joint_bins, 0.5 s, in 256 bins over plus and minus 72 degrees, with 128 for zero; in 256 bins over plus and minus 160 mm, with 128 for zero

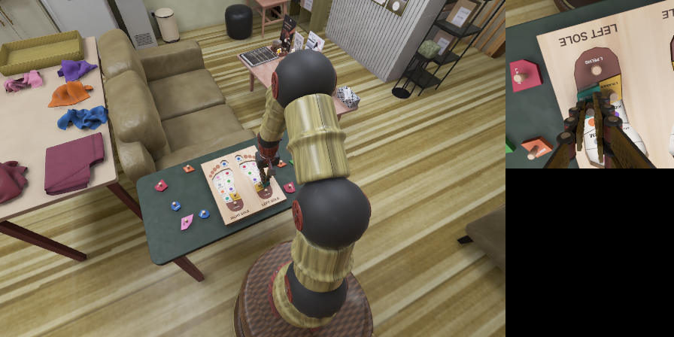R joints 21 20 37 100 0 23 -4, 491 -178 71, 0 0 -100, 29 96 0, 10. Torso joints 287. Base. Camera 40 153 967, 49 -28 -83, -50 -87 0

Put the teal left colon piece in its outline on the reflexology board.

128 129 129 128 128 127 128 13 128 128 128 128
